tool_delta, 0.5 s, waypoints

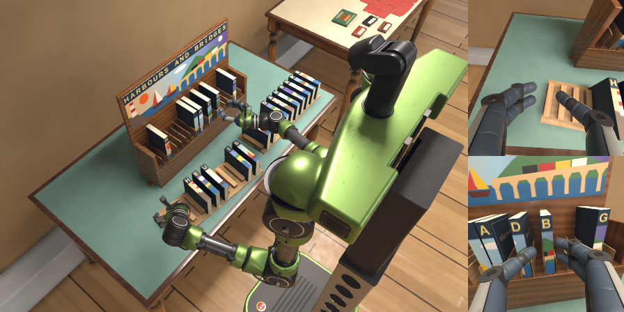R -34 1258 1200, -72 8 69, 69 -1 73, 29, tips 0 -24 145, 12 23 146, -12 22 146. L -256 1292 698, -54 72 43, 63 1 78, 30, tips 0 24 145, 12 -23 147, -12 -23 146. Base. Camera 1480, 0 80 60, 100 0 0

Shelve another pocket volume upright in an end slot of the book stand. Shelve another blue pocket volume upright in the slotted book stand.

R456441395495424498501t500500500i500500500m500501500 L508615522500468508501t500499500i500501500m500501500 B500500500
